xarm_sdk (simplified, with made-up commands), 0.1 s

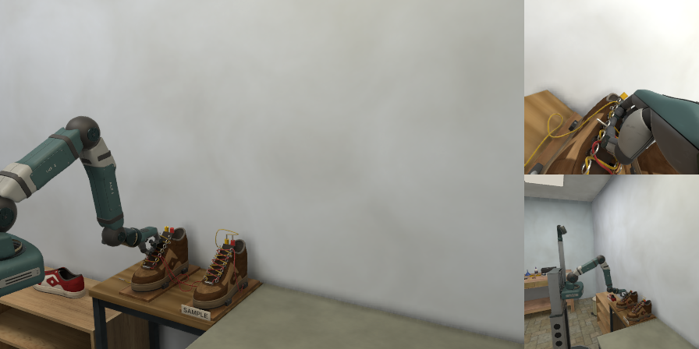R 643 89 123, 48 5 -87, 87 13 48, 0, tips 18 38 106, 20 51 108, 6 44 65. Camera -509 -1370 876, 74 62 -25, 64 -77 0
arm.set_servo_cartesian([642.8, 89.3, 123.4, 151.0, 1.0, 97.8])
arm.set_gripper_position(0)
arm.move_thumb(17.6, 37.8, 106.2)
arm.move_index(20.0, 51.3, 108.3)
arm.move_middle(6.5, 44.0, 64.8)

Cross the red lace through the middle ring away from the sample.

arm.set_servo_cartesian([642.8, 89.5, 123.3, 151.1, 1.1, 97.9])
arm.move_thumb(17.6, 35.8, 106.2)
arm.move_index(19.0, 56.3, 107.3)
arm.move_middle(6.5, 44.0, 70.8)
